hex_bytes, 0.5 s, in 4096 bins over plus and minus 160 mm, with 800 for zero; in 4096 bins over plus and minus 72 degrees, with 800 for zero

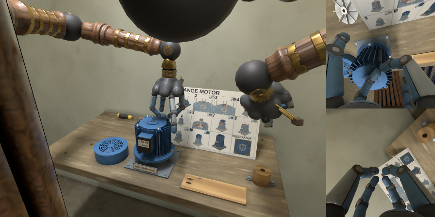R 358 281 629, 53 57 62, -84 27 47, 19, tips 0 -19 179, 19 0 178, 0 19 178, -20 0 178. L 9 374 775, -6 100 -6, 98 7 21, 4, tips 0 11 162, 115 0 177, 1 -12 162, -116 0 177. Base. Camera 569, -1 39 92, 100 2 0

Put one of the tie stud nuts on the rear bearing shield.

8027FD804800800800E6E8008008008008008008008008008008008007F980A8057FE8495F4F2580085481E800800800810783831800800800800800800
